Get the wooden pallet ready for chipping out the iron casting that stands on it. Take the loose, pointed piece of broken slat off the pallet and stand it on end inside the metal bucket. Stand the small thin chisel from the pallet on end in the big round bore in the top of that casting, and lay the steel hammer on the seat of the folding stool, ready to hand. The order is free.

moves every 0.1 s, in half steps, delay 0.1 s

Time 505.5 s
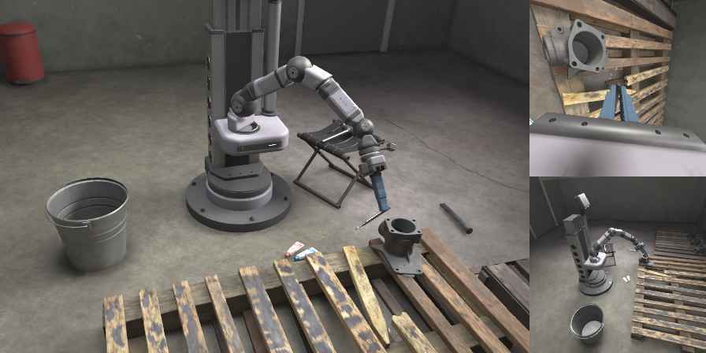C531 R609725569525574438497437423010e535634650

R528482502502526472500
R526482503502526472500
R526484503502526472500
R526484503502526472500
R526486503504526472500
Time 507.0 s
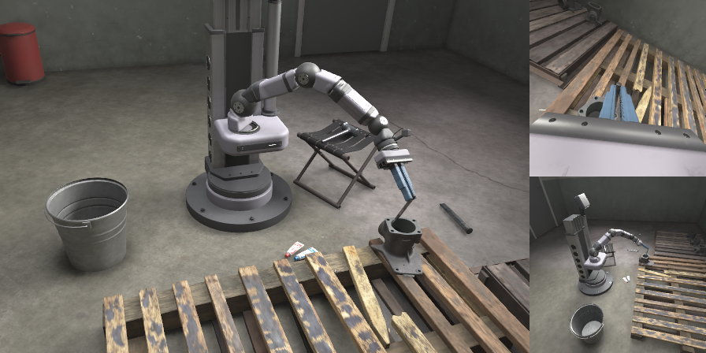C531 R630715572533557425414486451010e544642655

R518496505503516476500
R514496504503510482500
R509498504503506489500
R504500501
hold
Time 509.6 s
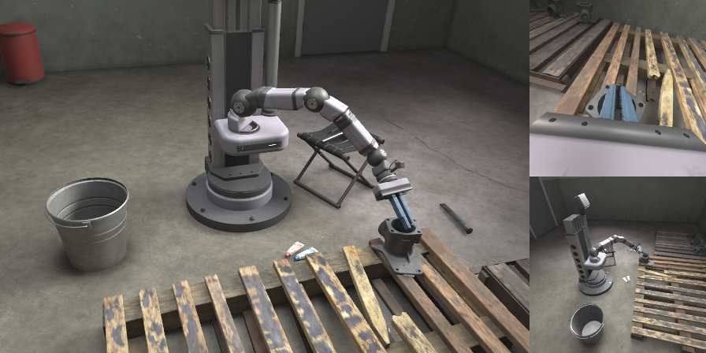C531 R634746572535554424409500459025e553662653

hold
hold
hold
R495490506
R491478513
R485458519501502502500
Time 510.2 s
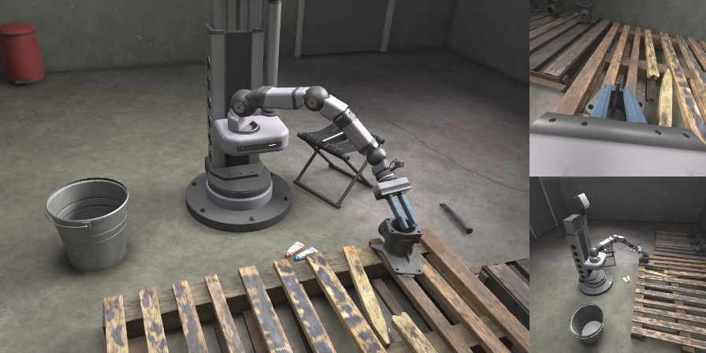C531 R634744572535554424409500459028e552661653

R474446518503506503506
R459438508509510502500
R444444494514512504514
R429460477519516507500
R419486465524520510508
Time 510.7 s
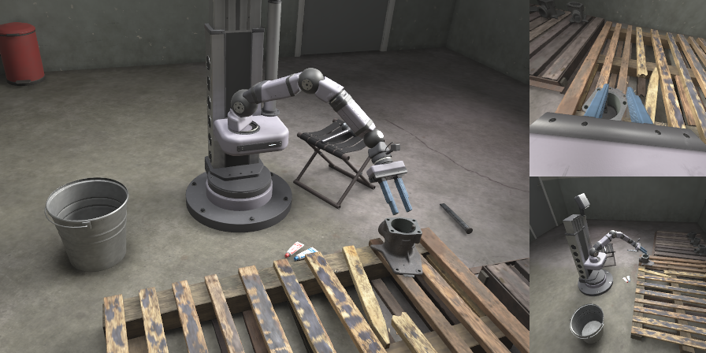C531 R621729573526562426405501467042e545643654

R417518464528520511500
R420542469532516509506
R428566475532514509500
R436582479531512507505
R441594484529510506500
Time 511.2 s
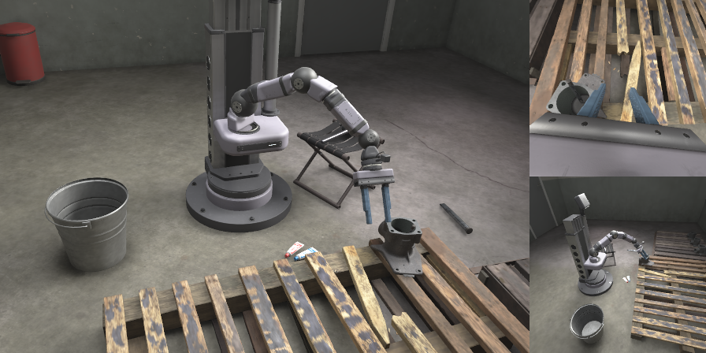C531 R603739566511580441402500481061e540643647

R448594486526510505503
R458588491524508503500
R465576494520506503500
R476554497513504500500
R487534498508502500500
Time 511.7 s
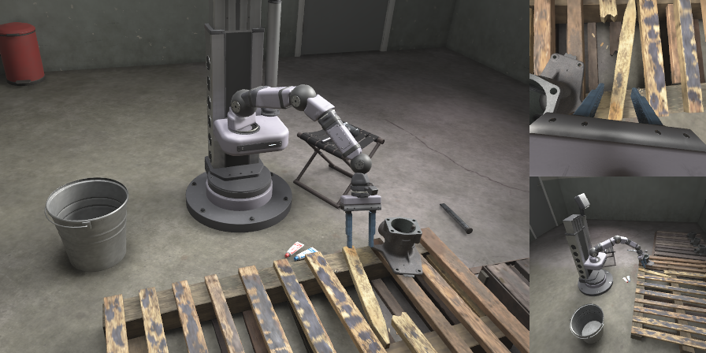C531 R590763563505592460401500488064e539656635

R495514497
hold
hold
R501510498
R502526491
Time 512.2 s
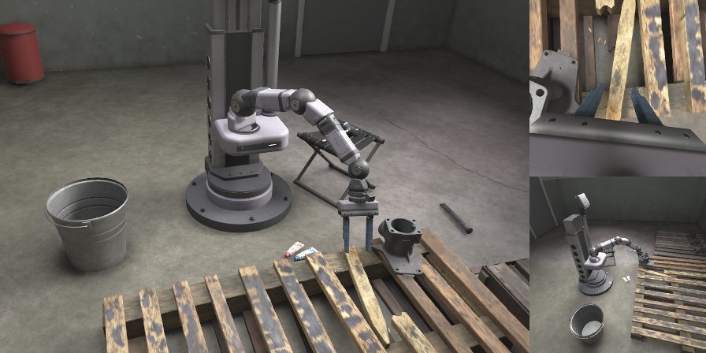C531 R589765562505592461401500488064e539658634

R501546483
R501556477
R501558477
R503548480
R502530487
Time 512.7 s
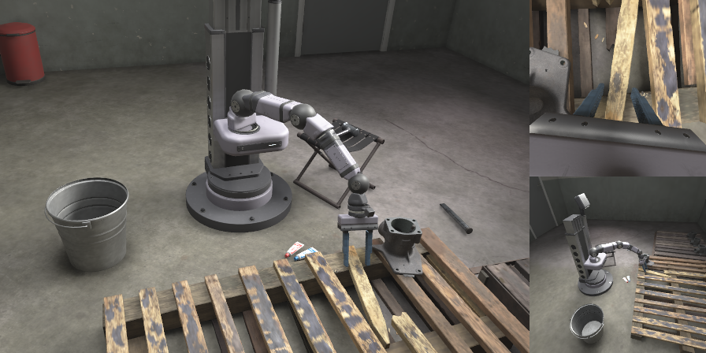C531 R590779557504592462401500489064e540673631

R502516491
hold
R500502500500502500500
hold
R500500500500500500460
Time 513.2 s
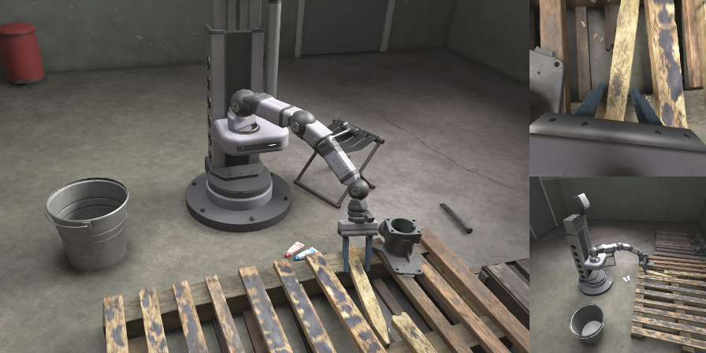C531 R590781556504592461401500489064e540676630

R502500499500500500460
R502500499500500500460
R500500500500500500490
R500500500500500500490
R500500500500500500490
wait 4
R500490500
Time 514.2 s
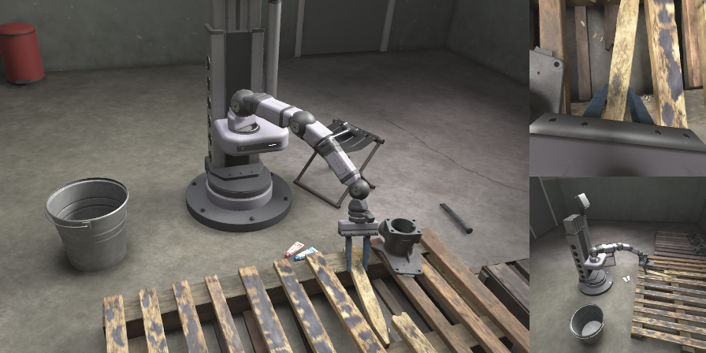C531 R590781556504592461401500490045e540677631

R499480498
R496460495498498501500
R491446492
R478432481495494504500
R462428471494492508500
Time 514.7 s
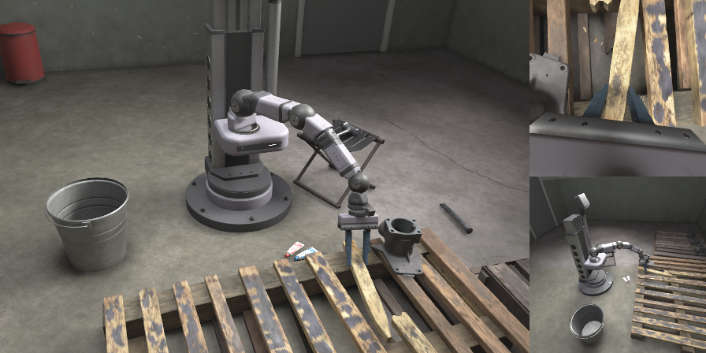C531 R588772555504592461401499488045e539670631

R446428458493488512500
R431430449492486515500
R422432448492486517500
R421432450491486517500
R419434451491486517500
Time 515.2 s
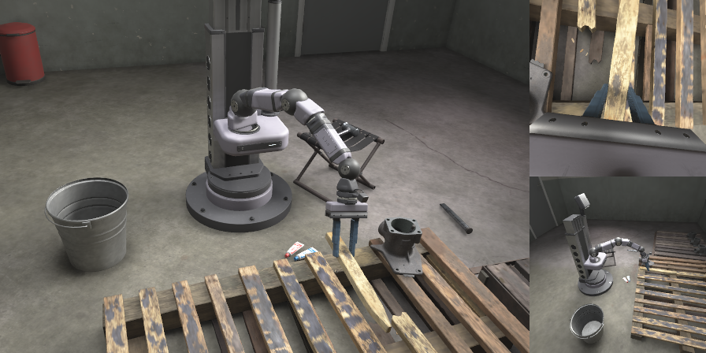C531 R569752542497590456405484475045e529653628

R417432451491484517500
R414434454493486519500
R412434457493486519500
R411436459494486521500
R410436462492486521500
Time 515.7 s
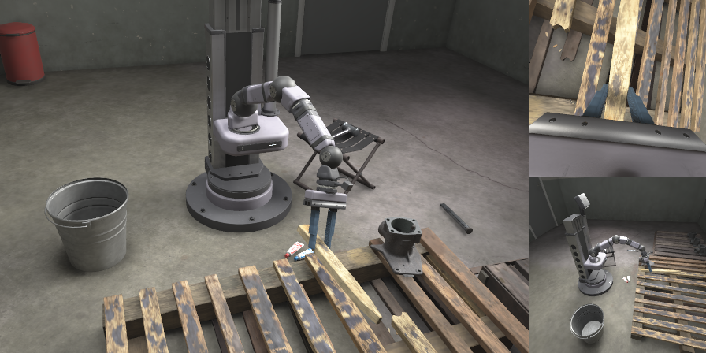C531 R546734530489586450414467462045e519642627

R409440466494488521500
R405438467494488521500
R402440470494488523500
R403440474495488524500
R402440479497488524500
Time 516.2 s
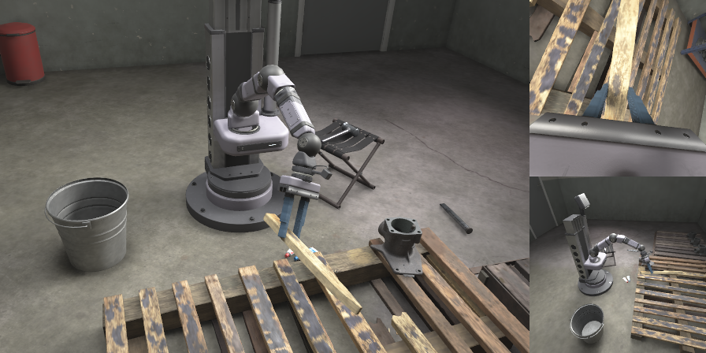C531 R520719522479580444428449454045e509634629

R401440481499488523500
R399444484499488523500
R398444486499490525500
R397444491500490527500
R396446493502490527500
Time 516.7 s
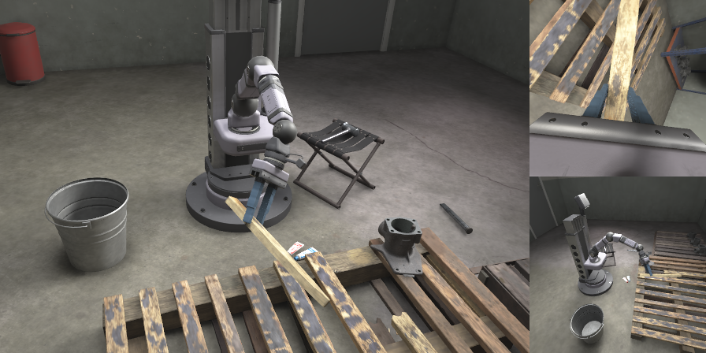C531 R496705519469575442445436446045e501629631

R395448497502492527500
R396448501502492527500
R393450506504492528500
R392450509506492527500
R393452513508494529500
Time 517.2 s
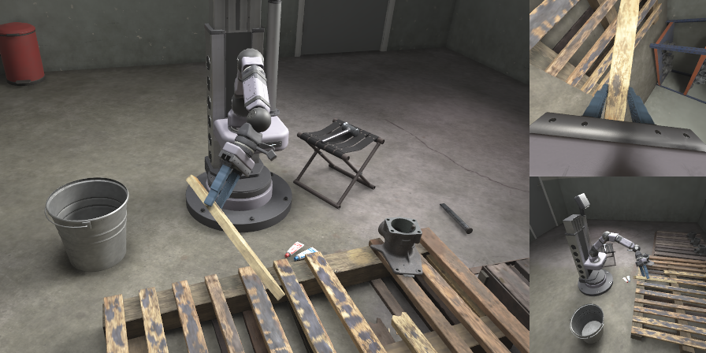C531 R464690519454568442470427438045e491624635

R394452516510494528500
R395454520510494528500
R395454525510494528500
R394458531514494527500
R395458533516496527500
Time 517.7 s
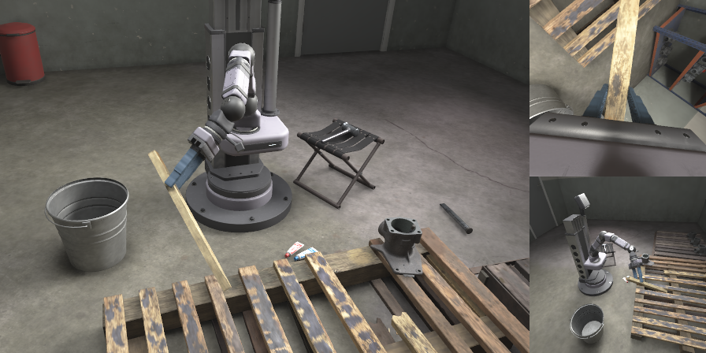C531 R435679526441561447494431428045e483621639

R396460537517496528500
R397462541517498528500
R399462546521498527500
R400466550522498527500
R401466554524498526500
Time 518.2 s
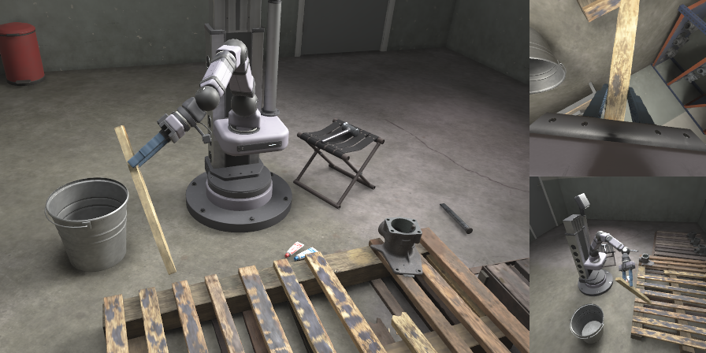C531 R410670536429554455511445417045e478619642

R402468558524498524500
R405468561526500524500
R406472565528500523500
R409472566530502523500
R413474571531502520500
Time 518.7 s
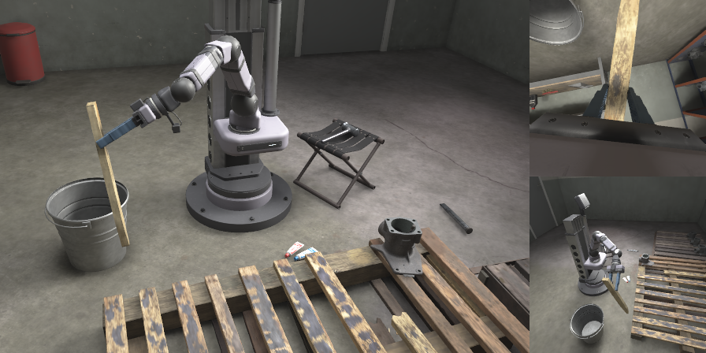C531 R382661554417546469522475406045e471617647

R416476575533502520500
R418478576533502520500
R430482568530502516500
R443486561526502511500
R461490545519502507500
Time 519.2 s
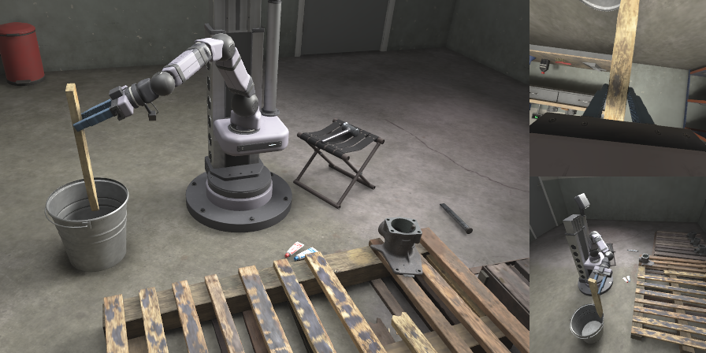C531 R362656573410540483522507403045e466617650

R475492528512502505500
R489496512
hold
hold
R501498502501500502500
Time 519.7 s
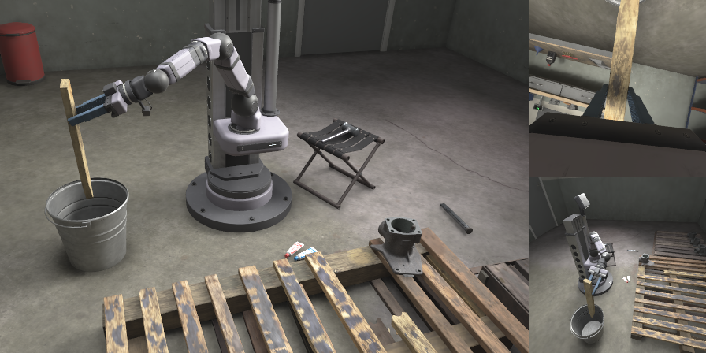C531 R358655577409539486521513403045e465617651

hold
R502498499
hold
hold
R499514498
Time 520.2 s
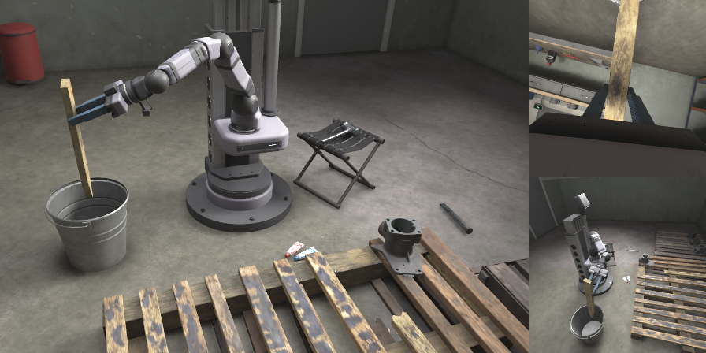C531 R359655577409539486521513403045e466617651

R499534498
R498562494
R500582492
R500598492
R500602492
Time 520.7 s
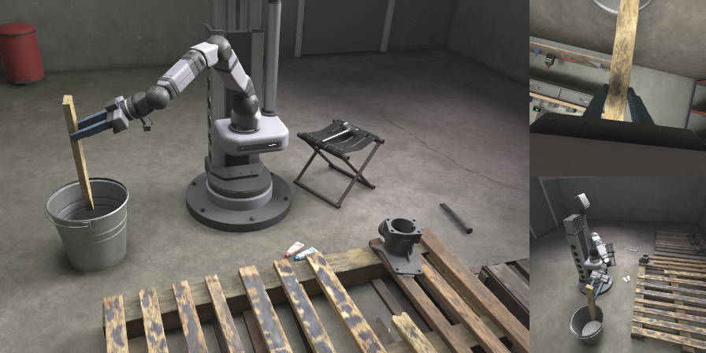C531 R358673576409538486521513403045e463620647

R499604490
R499604490
R500604492
R500604492
R500604492
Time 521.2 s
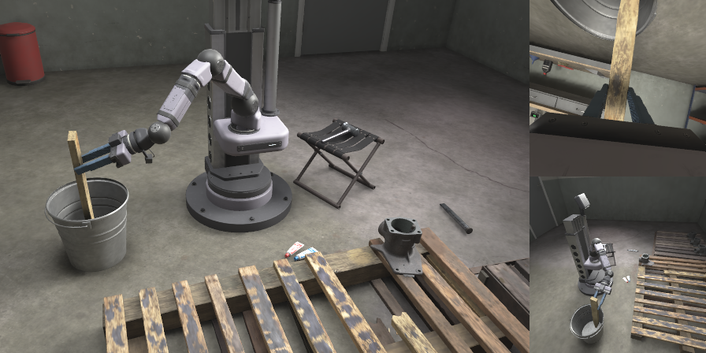C531 R358701573409539486521513403045e457630637

R499602490
R499588490
R501576489
R502552491
R502532491
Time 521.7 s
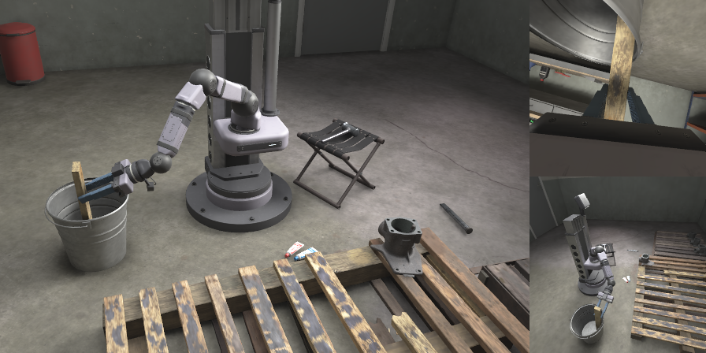C531 R358723571409539486521513403045e453641629

R502514493500498500500
R502510493
hold
hold
hold
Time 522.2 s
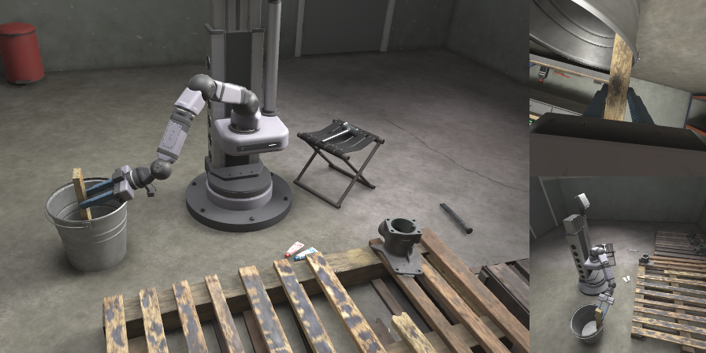C531 R358726570409539486521514403045e452645627

R503500495498500499521
hold
hold
hold
hold
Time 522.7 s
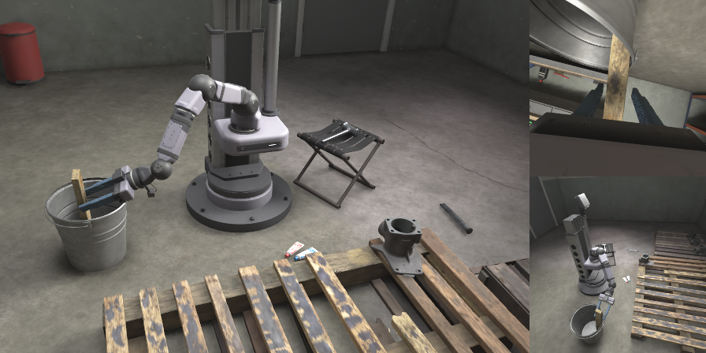C531 R358726569409539486521513403066e452645627

hold
R507496502
R518492505
R535486506
R548480507
R561474509
